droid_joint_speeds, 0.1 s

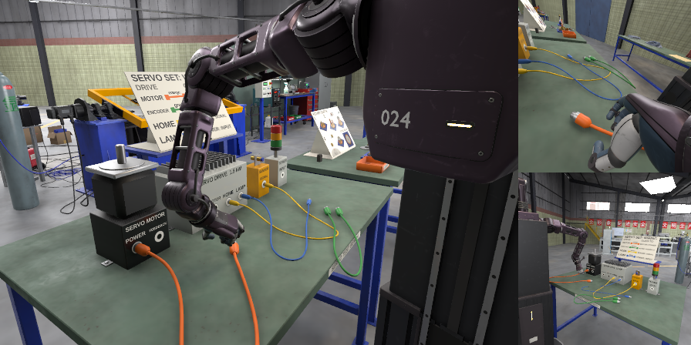R joints 44 84 -111 98 -101 66 55, 90 -484 78, -13 -45 -89, -91 41 -7, 24, tips 13 14 91, 13 65 92, 6 36 63, -8 34 55, -18 33 50. Torso joints 868. Base. Camera 435 155 471, -56 -78 -29, -81 59 -1

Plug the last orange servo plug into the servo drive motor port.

[-0.14, -0.15, -0.04, -0.22, 0.31, -0.06, -0.01, 0.69, 0.000, 0.000, 0.000, 0.000, 0.000, 0.000, 0.000, 0.000, 0.000, 0.000, 0.000, 0.000, 0.000, 0.000, 0.000, 0.000, 0.000, 0.000, 0.00]
